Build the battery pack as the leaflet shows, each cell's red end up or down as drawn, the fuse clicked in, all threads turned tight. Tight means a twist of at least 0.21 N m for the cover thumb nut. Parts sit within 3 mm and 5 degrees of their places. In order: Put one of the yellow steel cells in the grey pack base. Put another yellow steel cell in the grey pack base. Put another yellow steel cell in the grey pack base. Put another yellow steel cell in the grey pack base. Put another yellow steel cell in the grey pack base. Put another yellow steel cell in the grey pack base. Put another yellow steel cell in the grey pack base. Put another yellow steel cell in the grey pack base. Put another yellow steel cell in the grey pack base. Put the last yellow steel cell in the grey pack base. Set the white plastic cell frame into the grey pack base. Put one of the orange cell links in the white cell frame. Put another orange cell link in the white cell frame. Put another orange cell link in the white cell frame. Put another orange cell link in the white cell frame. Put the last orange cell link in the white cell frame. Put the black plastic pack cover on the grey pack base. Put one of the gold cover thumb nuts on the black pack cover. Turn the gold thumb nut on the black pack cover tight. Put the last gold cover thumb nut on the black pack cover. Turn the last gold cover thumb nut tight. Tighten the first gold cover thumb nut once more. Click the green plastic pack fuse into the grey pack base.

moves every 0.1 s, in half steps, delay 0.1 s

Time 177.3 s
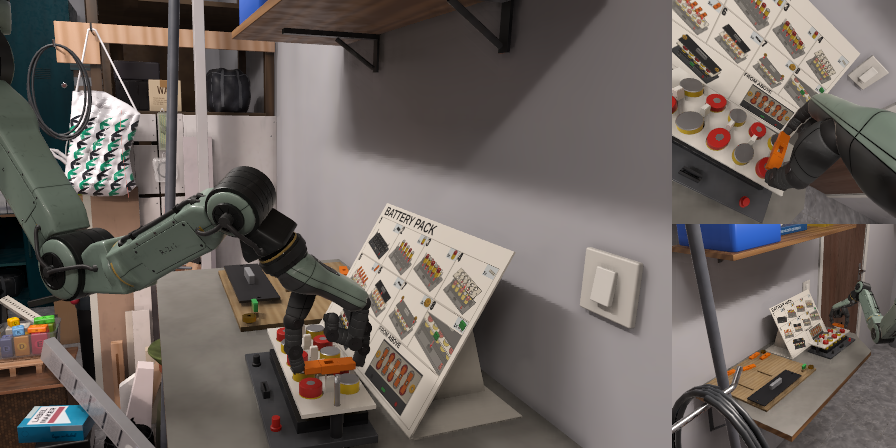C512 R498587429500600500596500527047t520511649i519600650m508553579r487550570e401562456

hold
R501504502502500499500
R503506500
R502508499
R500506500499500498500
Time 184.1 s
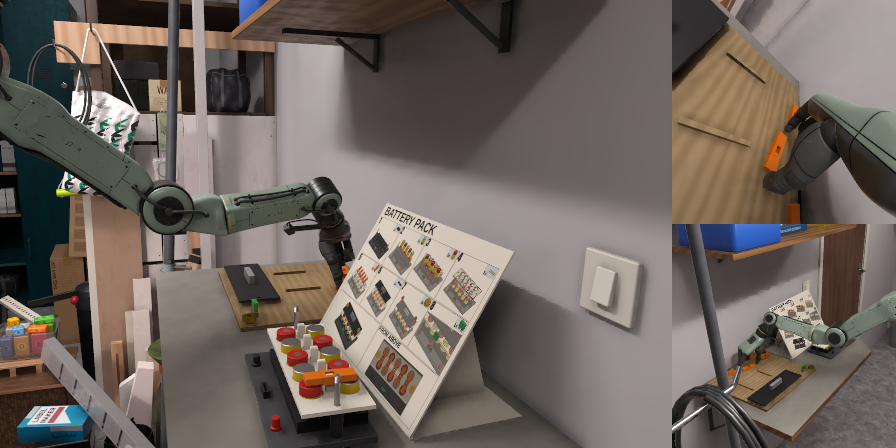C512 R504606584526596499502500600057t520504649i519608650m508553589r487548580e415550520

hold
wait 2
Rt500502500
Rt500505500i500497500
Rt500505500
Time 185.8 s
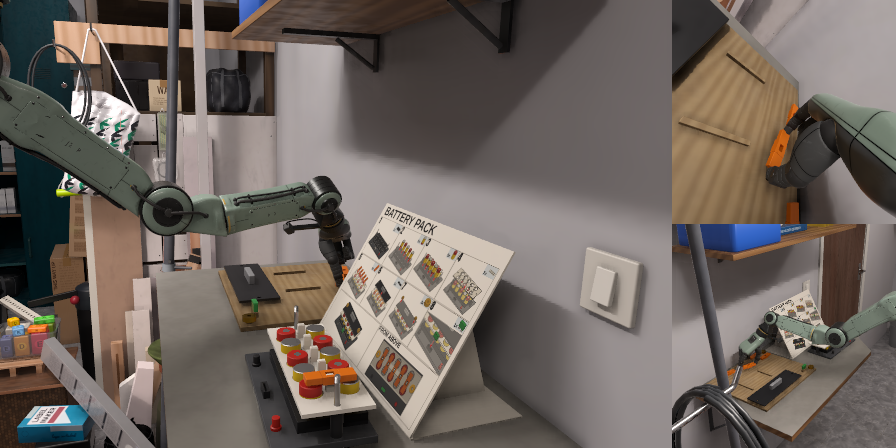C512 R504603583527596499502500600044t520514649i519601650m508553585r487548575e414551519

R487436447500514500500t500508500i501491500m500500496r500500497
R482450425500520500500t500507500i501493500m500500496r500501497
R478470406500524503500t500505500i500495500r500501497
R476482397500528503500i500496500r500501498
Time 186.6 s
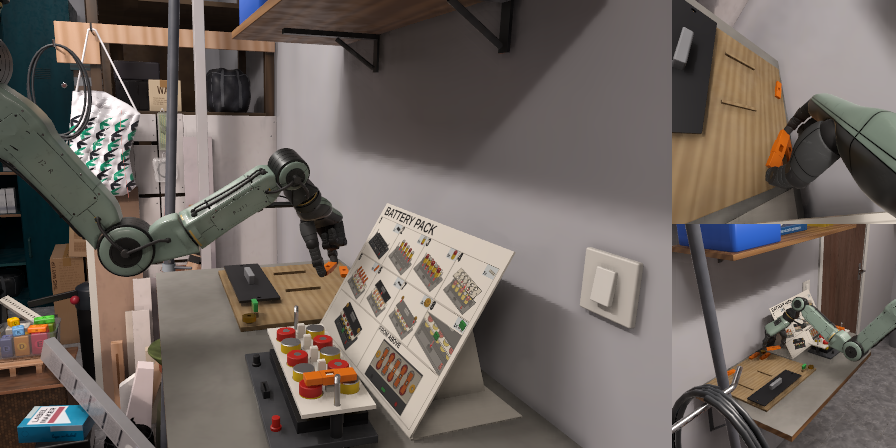C512 R496587547526596492535499594046t520513649i519602650m508553579r487550571e401567504

R485486393497528502500i501493500m500500499r500500499
R485486393498528504500
R488486393498528501500
R490486392498528501500
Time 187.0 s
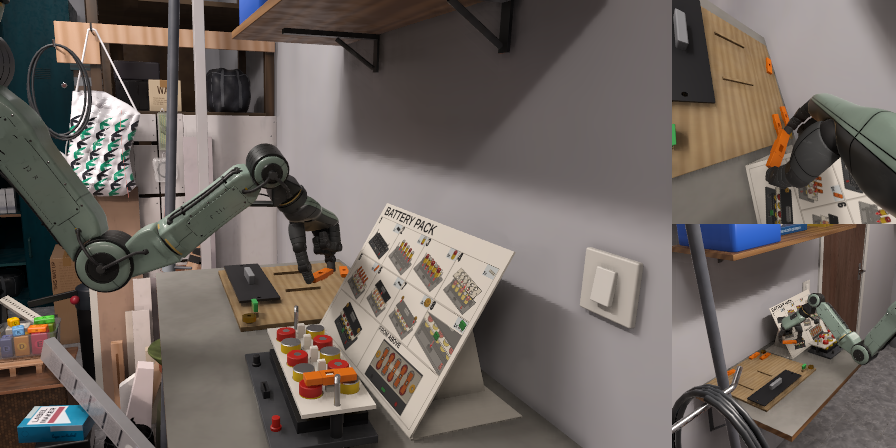C512 R492583524523597487553499585045t520513649i520602650m508553579r487550570e395572496

R491484393498528501500
R495486392498530501500
R497486391498530501500
R500486392498528501500
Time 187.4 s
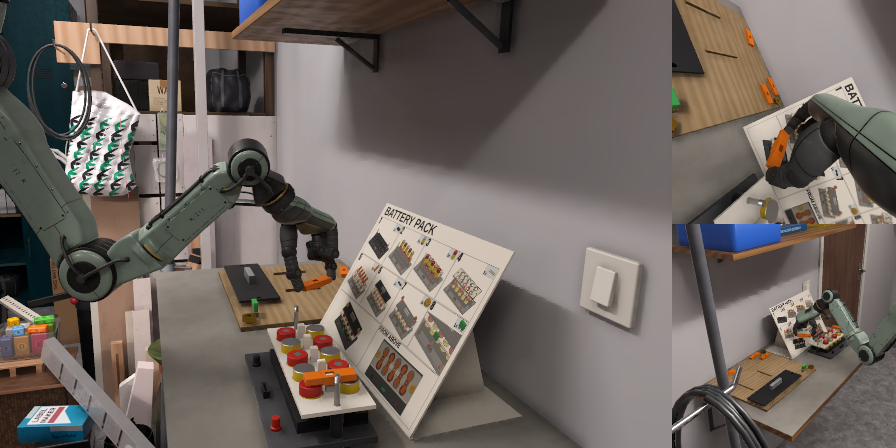C512 R490580500519597482570499571045t520513649i520602650m508553579r487550570e392574488

R505484392498528501500
R508484393498528501500
R511486393498528501500
R512486395498528501500
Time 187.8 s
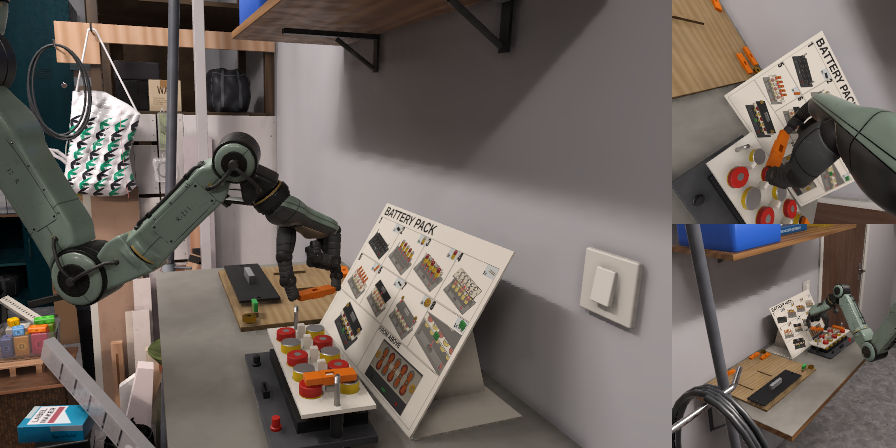C512 R491577476514597479584500555045t520513649i520602650m508553579r487550570e393573481

R514484393497528500500
R512488395499528498500
R511494400499526498500
R509520417498520501500
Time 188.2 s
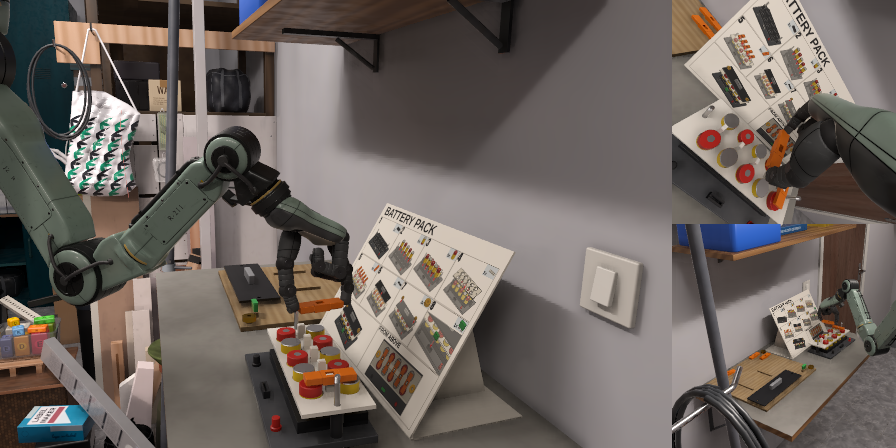C512 R493574453509597476593500536045t520513649i520602650m508553579r487550570e396570473

R507546441497516500500
R504558466
R501556489499504498500
R500538500
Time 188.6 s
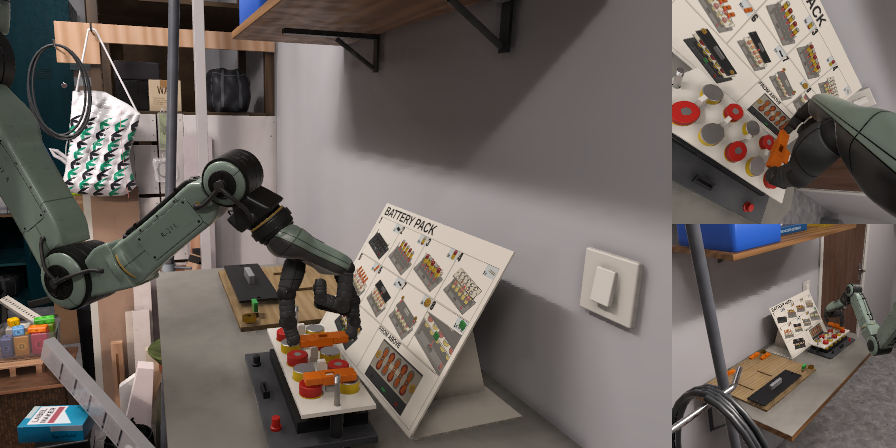C512 R495584441507597475596500527045t519513649i520602650m508553579r487550570e394570469

hold
hold
Rt501507500r500501500
R498500501
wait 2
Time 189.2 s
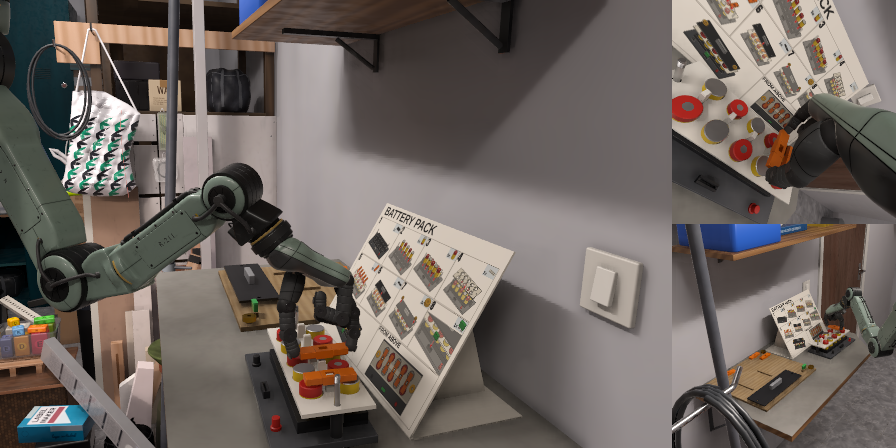C512 R495587441507597475597500526045t520513649i520602650m508553579r487551570e392571470

R498502501498500501500
R497506500500502503500
R497506500
R499506498
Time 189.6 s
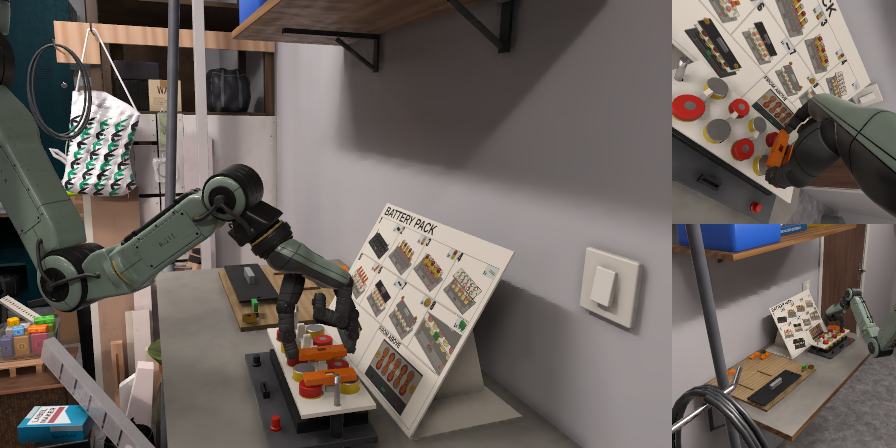C512 R494588441506597475597501525045t520513649i520602650m508553579r487551570e392571470

R500506500
R500506500
R498506501
R498508501
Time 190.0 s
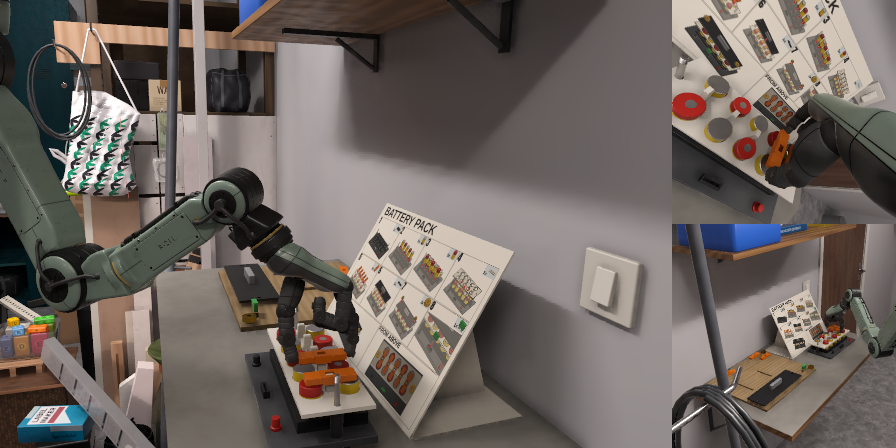C512 R494589441506597475597501525045t520513649i520602650m508553579r487551570e392572471

R500508500
R500508500
hold
Rt501507499i500493500m500501499r500500499
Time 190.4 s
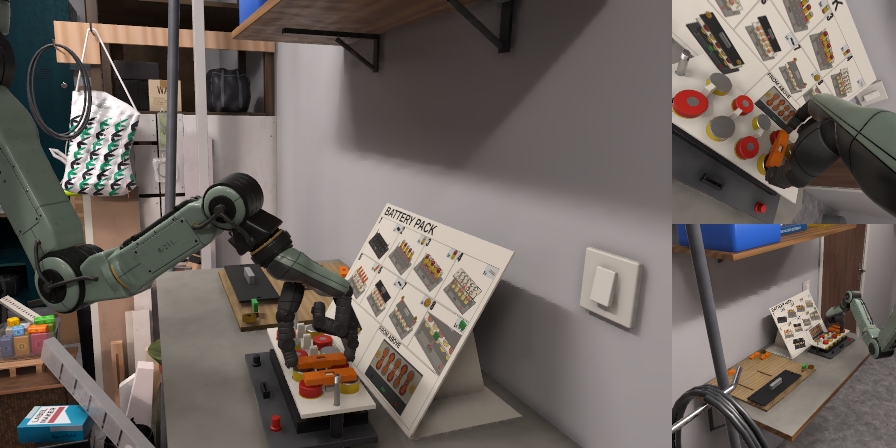C512 R494591441505597475597501525045t520513649i520602650m508553579r487551570e391572471

hold
hold
Rt500504500i500496500
Rt500501500i500499500r500500501
Rt500499500i501501500
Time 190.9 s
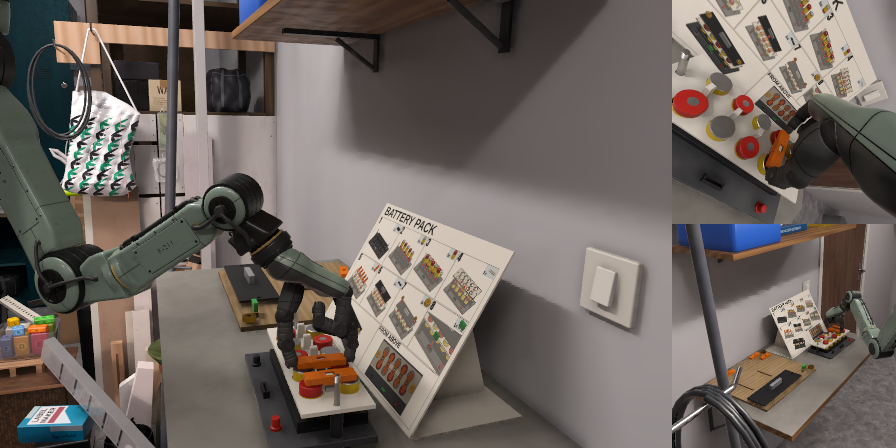C512 R494591441506597475597501525046t520513649i519602650m508554578r487551569e391572471

hold
Rt500499500i500501500
Rt500499500i500501500
Rt500496500i500504500
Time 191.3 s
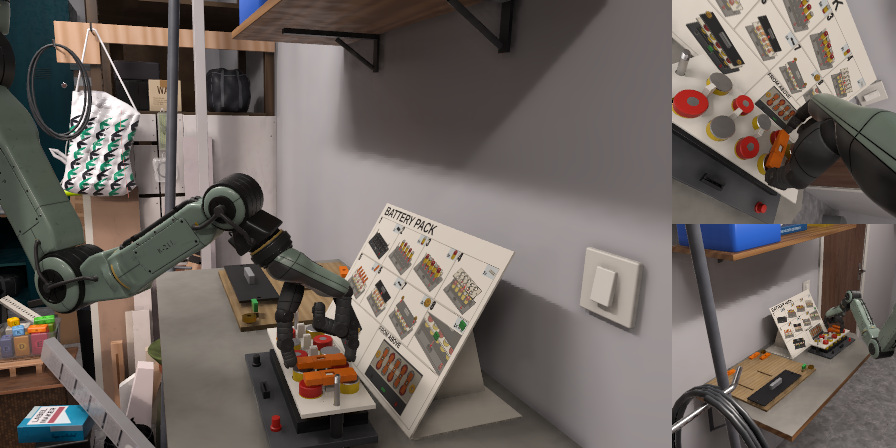C512 R494591441506597475597501525048t520511649i520604650m508554578r487551570e391572471

Rt500493500i500506500m500499505r500499504
Ri500504500m500499508r500499506
Ri500501500m500499509r500499506
Rt499498500m500500506r500499506
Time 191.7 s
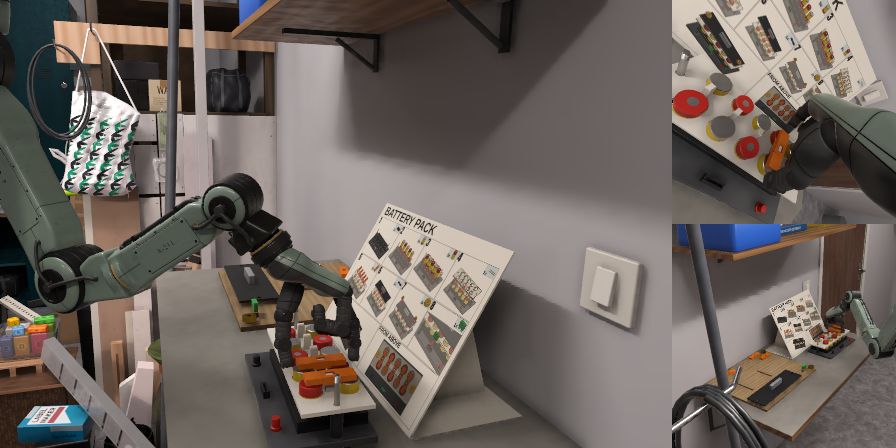C512 R494591441506597475597501525057t520505649i520609650m508553584r487550574e391572471

Rm500500504r500499504
R500488500r500499503
R500462500
R500434500m500500501
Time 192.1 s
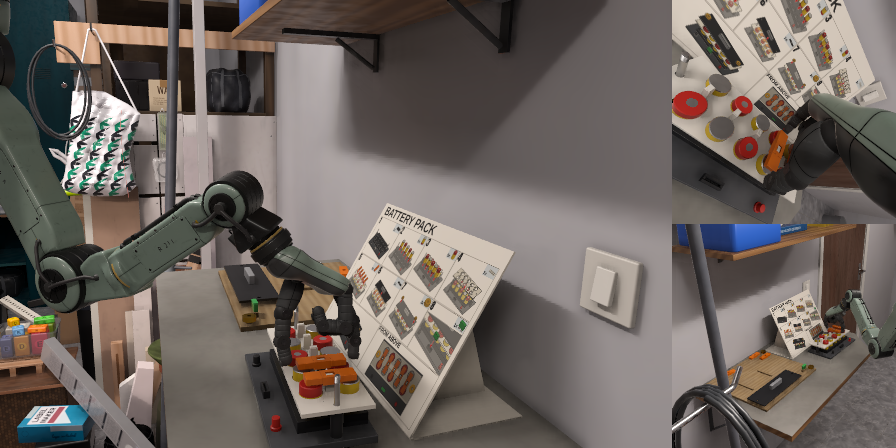C512 R494589441506597475597501525058t519504649i520608650m508553589r487549579e391572471

R500420500
R500412500498500501500
R500410500
R500410503501502502500
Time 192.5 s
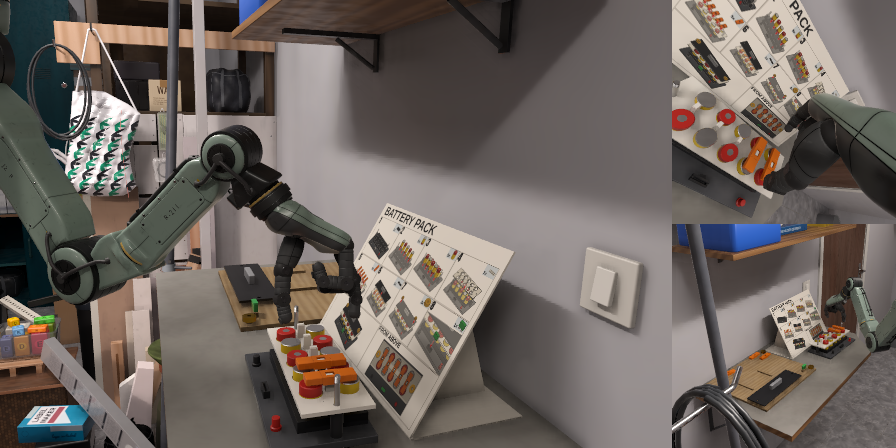C512 R494571441506596474597501525058t519504649i520608650m508553590r487549580e398568468

R495410509503504500500
R487422525506508498500
R475450552512518496500
R466478574516526495500
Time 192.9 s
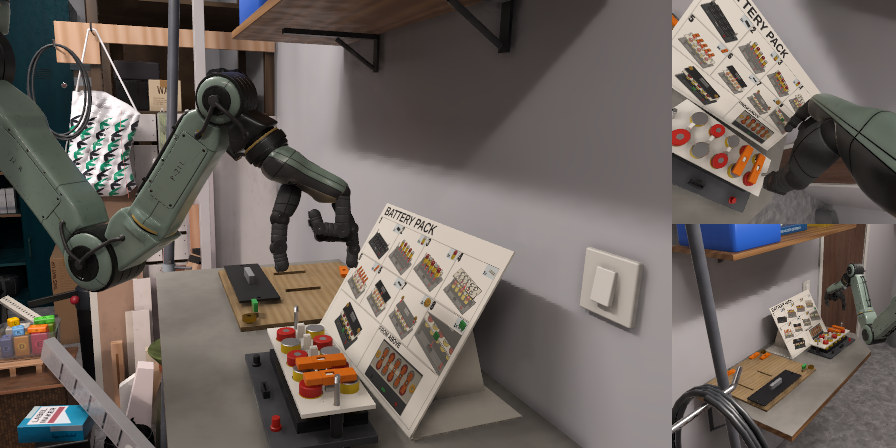C512 R492553445506597477598499520058t519504649i520608650m508553590r487549580e406561466

R464496584516530495500
R465506585516530495500
R469508584518530494500
R471508583517530492500
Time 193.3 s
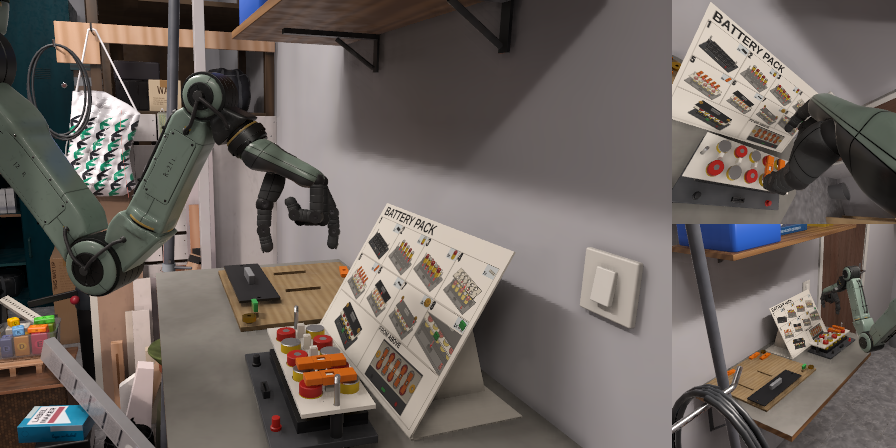C512 R484552464507599488600492497058t519504649i520608650m508553590r487549580e402566476

R474508584515530493500
R478508586514530492500
R482506585514530492500
R486508584512530493500
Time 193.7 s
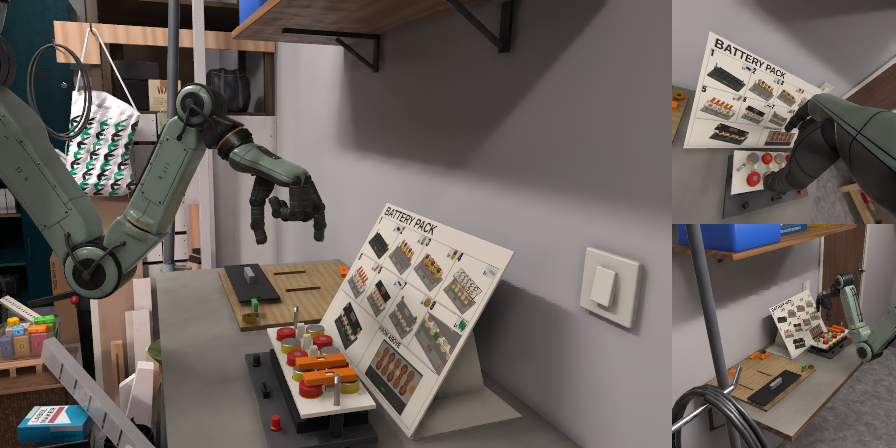C512 R479554483512599497595487473058t519504649i520608650m508553590r487549580e395572487

R494508583512530493500
R499508584509530493500
R508508585509530493500
R516508586511532494500
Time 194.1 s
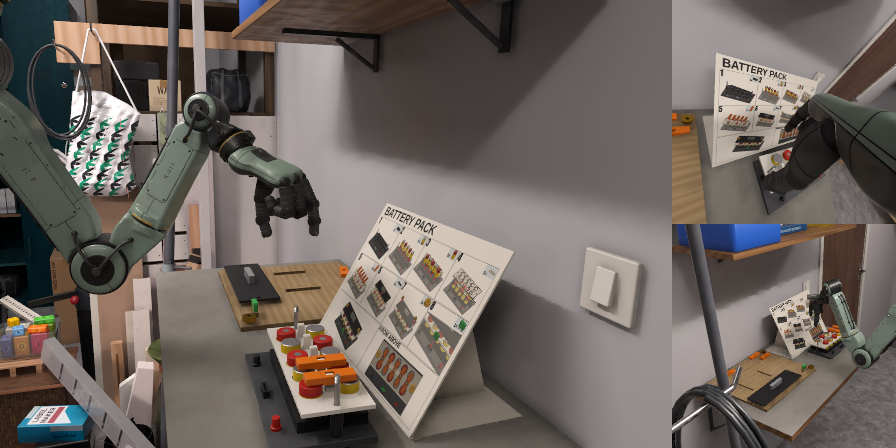C512 R479556502518598502585485450058t519504649i520608650m508553590r487549580e391574499

R525506584509532495500
R538508582508532497500
R551508579509532498500
R562506576510532500500
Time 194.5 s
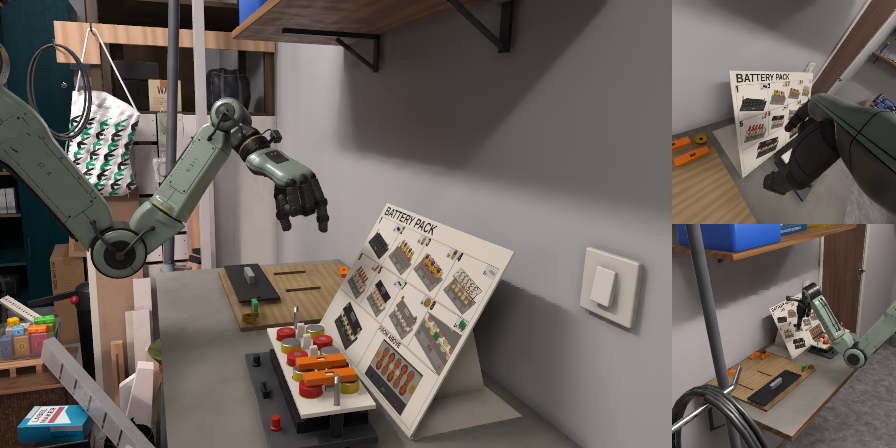C512 R486557520522597504569487429058t519504649i520608650m508553590r487549580e394570511

R565506568510530500500
R566504563510528500500
R564504559510526500500
R560504555510524500500
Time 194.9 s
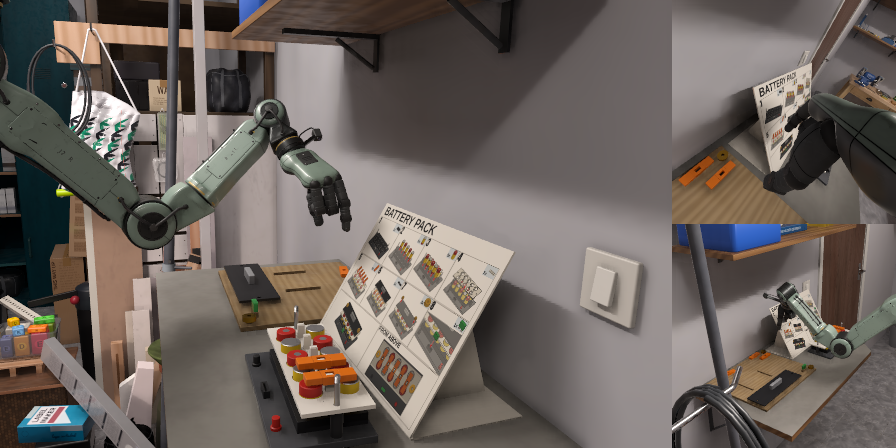C512 R500559535523597505551493414058t519504649i520608650m508553590r487549580e405558522

R556508553510522500500
R552516548509520498500
R549526543507520499500
R534540531506514498500
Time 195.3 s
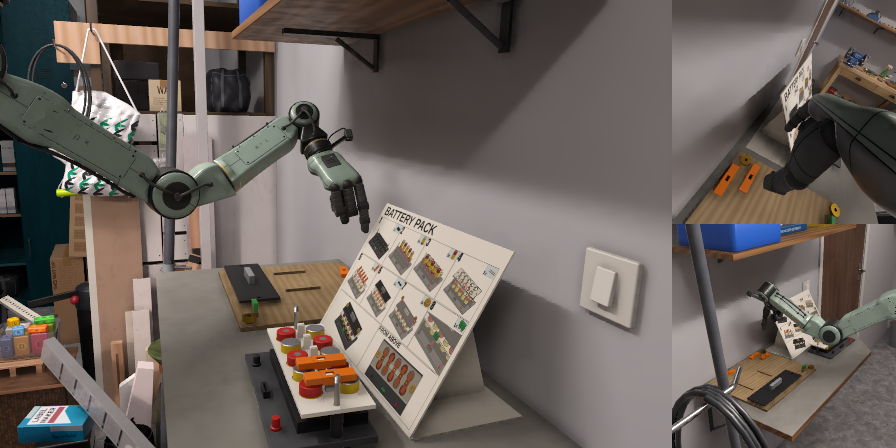C512 R512562547524597507535498406058t519504649i520608650m508553590r487549580e415544530

R518556517504506499500
R506568505
R502568499
R499568498
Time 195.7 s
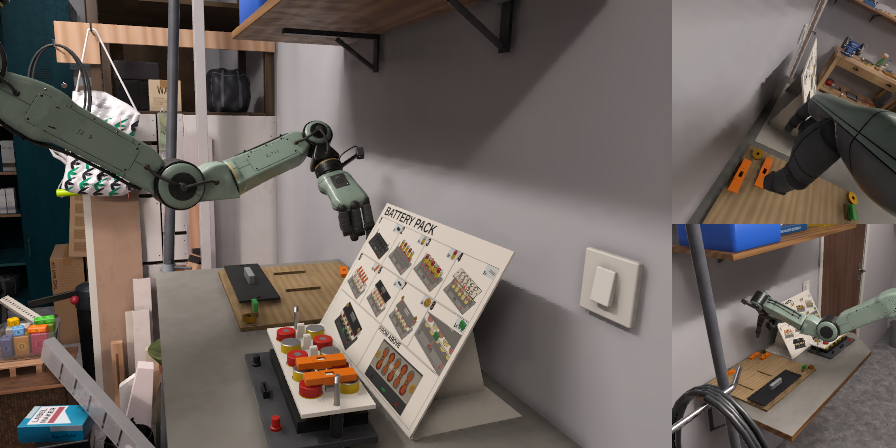C512 R516574550524597507530500405058t519504649i520608650m508553590r487549580e417540532

R500568500
R500568500
R499566498
R499564498
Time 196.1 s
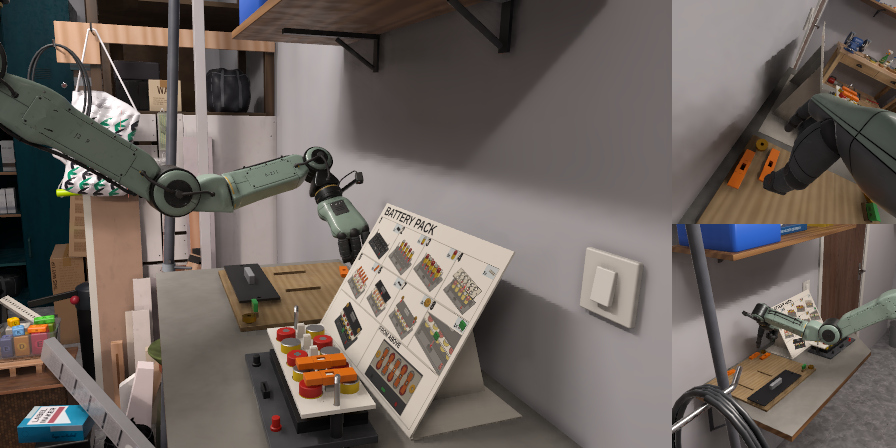C512 R516589550524597508531500405058t519504649i520608650m508553590r487549580e415543531

R500558500
R498540501
R498516501
hold
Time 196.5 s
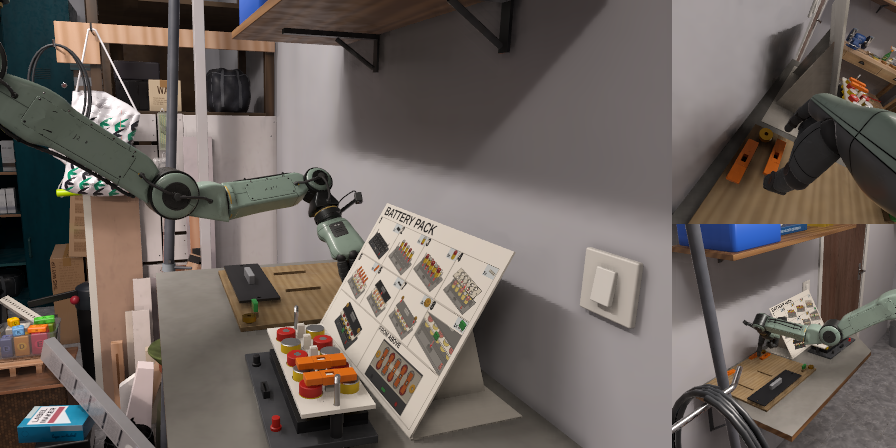C512 R516600550524597508531500405058t519504649i520608650m508553590r487549580e414545530

hold
hold
R500502500
R500514500
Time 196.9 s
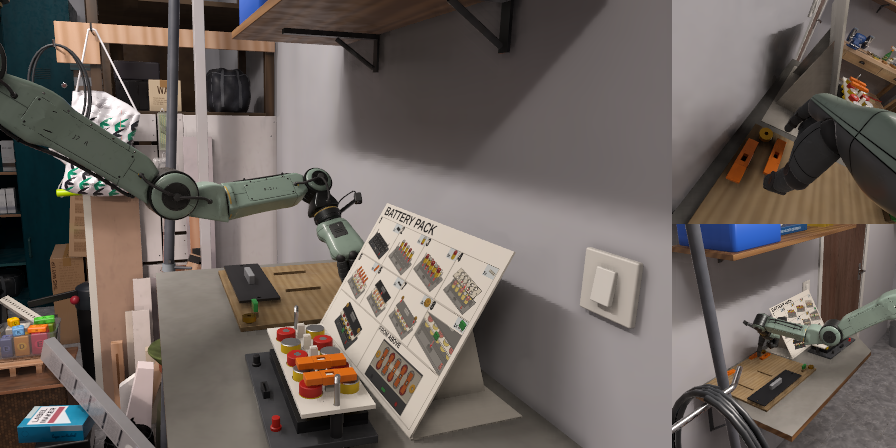C512 R516600550524597508531500405058t519504649i520608650m508553590r487549580e414545530

R500526500
R500528500
R500524500
R500516500500500497500
